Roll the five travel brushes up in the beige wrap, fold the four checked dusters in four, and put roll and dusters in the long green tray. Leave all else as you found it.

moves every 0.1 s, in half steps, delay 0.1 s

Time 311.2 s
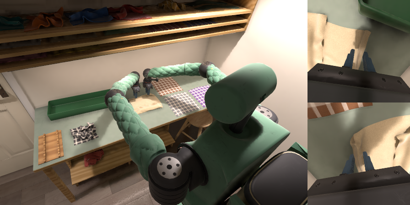C543 R498755554500600499544499410026e604652500 L470755541500600500456500590026e455658420

L498494496
hold
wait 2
R500504497500500500505 L500504497500500500505
R498514499500500500510 L500512497500500500511
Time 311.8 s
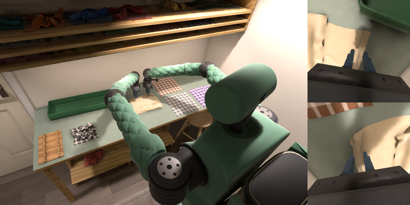C543 R498754554500600499544499410026e604652500 L470754541500600499456500590026e455658420

R497520497 L500518497
R497520497503500500506 L498520499501500498505
R498518499 L498518499
R498514499500500500500 L498512499502500501500
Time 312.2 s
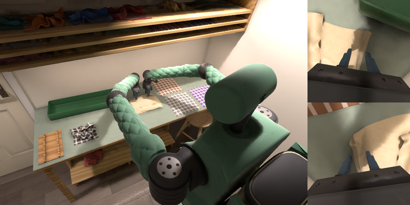C543 R497759554500600500544500410042e603655499 L470759541500600499456501590042e457661421

L500504497
R500498497
L498496496
hold
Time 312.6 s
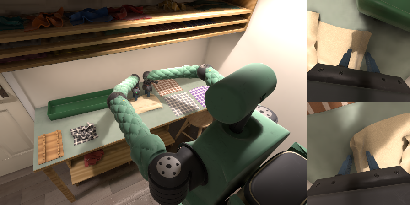C543 R497761555500600500544500410042e602657499 L470761541500600500456500590042e458663421

hold
hold
L501496498
hold
hold
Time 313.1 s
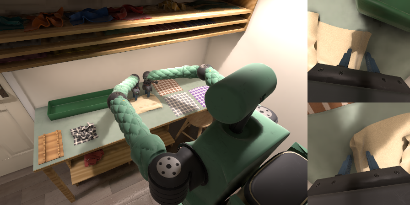C543 R497761555500600500544500410042e602657499 L470761542500600500456500590042e458663421

L501496496
hold
hold
R500496497500500500493 L501496496500500500493
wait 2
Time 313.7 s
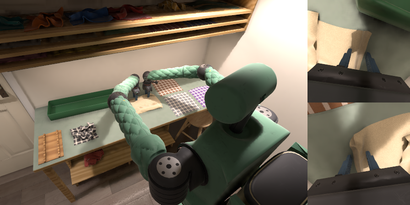C543 R497761555500600499544500410041e602657499 L470761542500600500456500590035e458663421

R501496496
R501496496500500500493 L500496494500500500494
hold
hold
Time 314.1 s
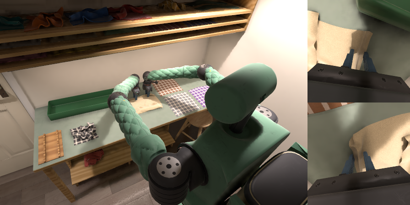C543 R497762554500600499544499410028e602657499 L470762542500600499456500590029e458663421

hold
R501496496501500498494 L501494496500500500493
hold
L500496494
L500496494
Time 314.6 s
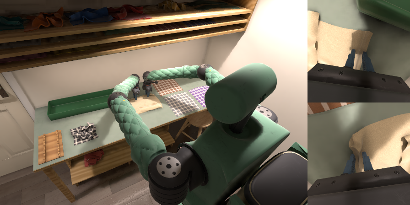C543 R497762554500600500544499410022e602657499 L470761542500600499456501590022e458663421

hold
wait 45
R500496494500500500493 L501496496502500501494
hold
L500496494
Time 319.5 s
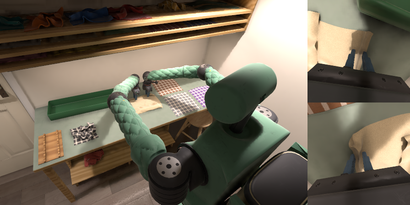C543 R497762554500600499544499410022e602657499 L470762541500600500456500590022e458663421

hold
R500496497500500500494 L500496494500500500493
R501496496
hold
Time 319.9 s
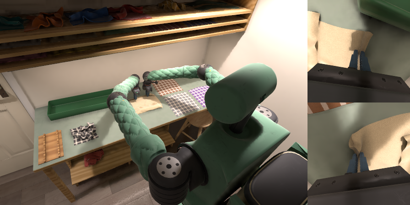C543 R497762554500600499544499410009e602657499 L470762541500600500456500590008e457663421

L501494496
R500496497502500501497 L501494496501500498497
hold
L500496494500500500504
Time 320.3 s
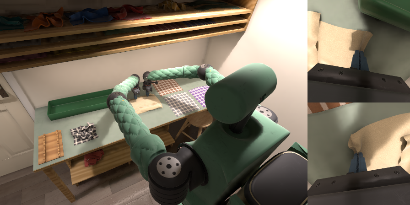C543 R497762554500600499544499410002e603657499 L470761541500600500456500590002e457663420

hold
L500496497
hold
hold
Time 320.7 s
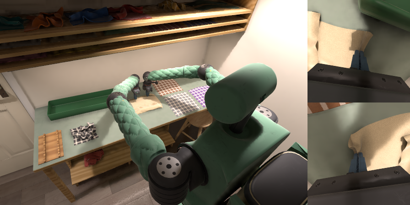C543 R497762554500600500544500410002e603657499 L470761541500600500456500590002e457663420

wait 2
R504488493503500500500e480506496 L502488491503500503500
R505480488504500501500e491496498 L505480488506500502500
R506472487506500502500 L503474487506500502500
R509474484506500502500 L505474485506500502500e503494505
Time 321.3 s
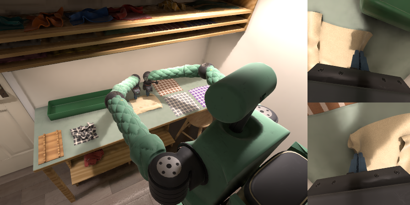C543 R498760553499600501544502410002e604654500 L471760540499600502456498590002e454660419

R505476485506500502500 L506476487506500502500e503494503
R503480490505500504500 L505478488
R502488491 L502488491502500501500
L500494494502500501500
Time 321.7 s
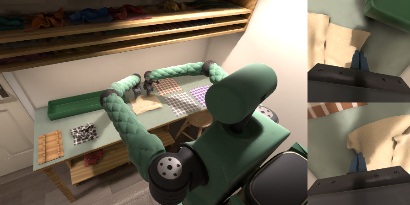C543 R499755550497600506544507411002e609650501 L472755538497600505456494590002e449655417

hold
R500496497
L500496497
hold
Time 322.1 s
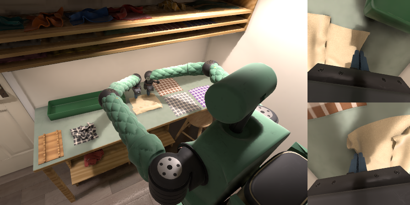C543 R499755550497600506544507411002e610650501 L472755538497600506456493590002e448654416

R502488491503502500500 L502490491503502500500
R507476482507502504500 L507478482507502504500
R511464475512502505500 L509466474510502506500
R516458469512504505500 L516458469510502506500
